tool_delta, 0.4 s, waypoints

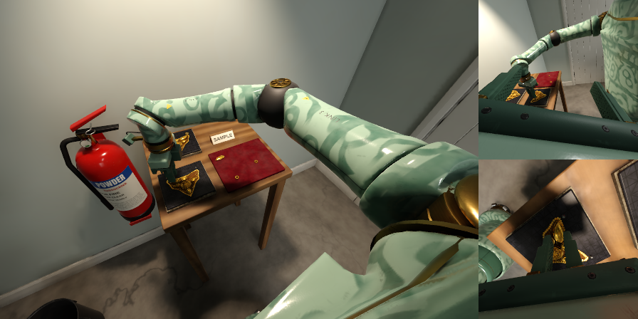R -206 445 359, -2 100 0, -9 0 100, 18. L -358 151 -10, 81 7 58, 51 41 -76, 110. Camera 1298, 0 72 69, 100 0 0

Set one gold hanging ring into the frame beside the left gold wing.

R367505488494525547500 L500500501500500500500
